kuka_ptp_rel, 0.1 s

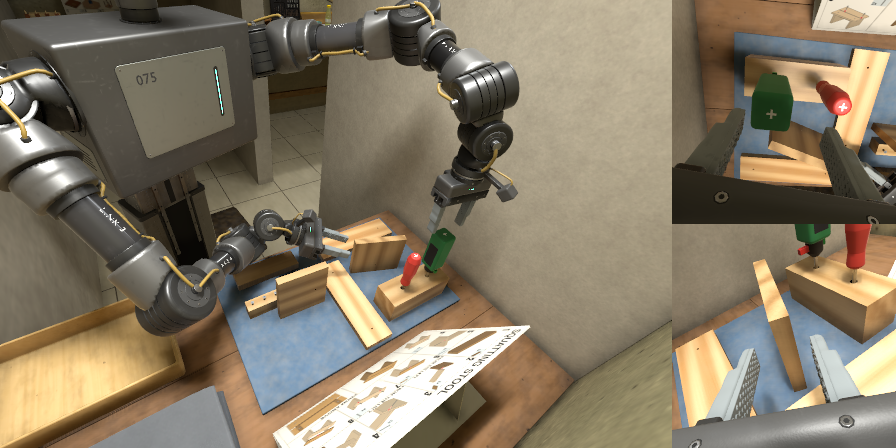R joints 48 -1 -118 98 58 -56 -143, 437 172 116, 73 59 -34, 63 -78 0, 46. L joints 108 20 -119 67 -73 25 -73, 645 246 277, 2 -4 -100, -50 -86 2, 68. Torso joints 810. Base. Camera 712 -336 723, -38 63 -68, 81 59 9

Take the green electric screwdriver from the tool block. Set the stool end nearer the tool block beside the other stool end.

R: PTP_REL {A1 -0.01, A2 -0.04, A3 -0.05, A4 0.05, A5 0.18, A6 -0.03, A7 -0.16}
L: PTP_REL {A1 -0.01, A2 -0.80, A3 -1.21, A4 -1.08, A5 0.03, A6 0.91, A7 1.40}
